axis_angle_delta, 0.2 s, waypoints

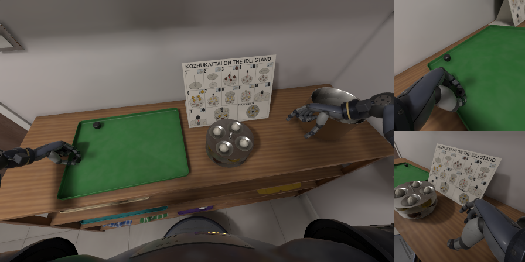R 463 -418 152, -19 46 -87, 92 39 0, 52, tips 15 1 124, 15 92 126, 6 44 74, -9 40 66, -21 39 60. L 440 494 27, -9 -37 -92, -97 23 0, 9, tips 15 -30 124, 16 -63 126, 7 -45 63, -10 -42 56, -22 -42 51. Base. Head -3 55. Camera 122 -4 642, 57 -3 -82, -6 -100 0

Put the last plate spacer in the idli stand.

right position: 0.0 0.0 0.0; gripper: 5.2; thumb: -0.1 0.0 0.0; index: 0.0 0.0 0.0; middle: 0.0 0.0 0.0; ring: 0.0 0.0 0.0; little: 0.0 0.0 0.0
left position: 0.1 -0.7 0.8; gripper: 0.0; thumb: 0.1 -0.8 -0.2; index: 0.1 0.9 -0.2; middle: 0.0 0.0 0.0; ring: 0.0 0.0 0.0; little: 0.0 0.0 0.0
base: 0.0 0.0 0.0
